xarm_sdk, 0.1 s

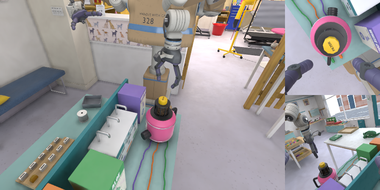R 343 -318 519, 64 77 -7, 71 -62 -35, 126, tips 0 -74 146, 0 74 147. L 486 116 335, 1 -3 -100, -51 -86 3, 59, tips 0 38 146, 0 -38 147. Camera 1029 160 657, -77 -21 -60, -27 96 2
right.set_servo_cartesian([343.2, -318.4, 518.8, -101.4, -69.3, -29.0])
right.set_gripper_position(850)
right.move_thumb(0.0, -74.4, 146.1)
right.move_index(0.0, 73.6, 146.7)
left.set_servo_cartesian([486.2, 116.3, 334.8, 178.5, -1.4, -30.5])
left.set_gripper_position(400)
left.move_thumb(0.0, 38.4, 146.2)
left.move_index(0.0, -37.6, 146.9)

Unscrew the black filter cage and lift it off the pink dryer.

right.set_servo_cartesian([343.0, -318.1, 518.9, -101.5, -69.4, -28.8])
left.set_servo_cartesian([488.6, 112.4, 331.4, 179.8, 0.0, -38.4])
left.move_thumb(0.0, 38.7, 146.0)
left.move_index(0.0, -37.9, 146.9)
